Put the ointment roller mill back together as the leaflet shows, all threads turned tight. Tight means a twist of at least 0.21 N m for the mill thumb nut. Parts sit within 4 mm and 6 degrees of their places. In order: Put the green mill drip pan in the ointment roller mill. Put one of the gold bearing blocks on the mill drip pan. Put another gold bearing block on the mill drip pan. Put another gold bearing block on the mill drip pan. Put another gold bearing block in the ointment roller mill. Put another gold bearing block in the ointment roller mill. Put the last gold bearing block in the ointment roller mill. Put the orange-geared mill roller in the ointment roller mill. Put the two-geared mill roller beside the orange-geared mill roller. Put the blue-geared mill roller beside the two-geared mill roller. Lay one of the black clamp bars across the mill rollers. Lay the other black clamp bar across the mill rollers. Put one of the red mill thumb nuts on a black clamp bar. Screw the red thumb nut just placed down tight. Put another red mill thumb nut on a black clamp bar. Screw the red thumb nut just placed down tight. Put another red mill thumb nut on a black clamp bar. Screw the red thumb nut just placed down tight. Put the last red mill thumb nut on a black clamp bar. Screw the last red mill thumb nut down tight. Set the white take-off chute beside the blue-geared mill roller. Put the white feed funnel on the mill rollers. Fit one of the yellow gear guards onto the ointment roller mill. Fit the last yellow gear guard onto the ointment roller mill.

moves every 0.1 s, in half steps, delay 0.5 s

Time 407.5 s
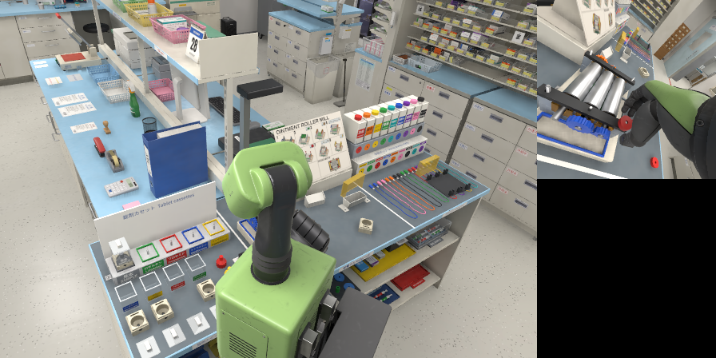C536 R514765547503600496587500549044t507514624i524572625m506573626r490540566e525700471

R496500500493468492500
R498500499493468492500
R496500498493466490500
R496500498495468491500
R496500500495472491500
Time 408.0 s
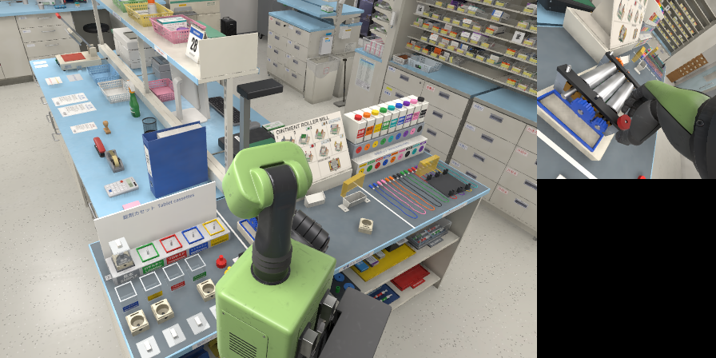C536 R515765547512599489570499572037t515521624i524572625m506573626r490540566e528702470

R497500501496482494500
R498500499
hold
Rt500503500i500497500m500495499
Rt500511500i500489500m500487499
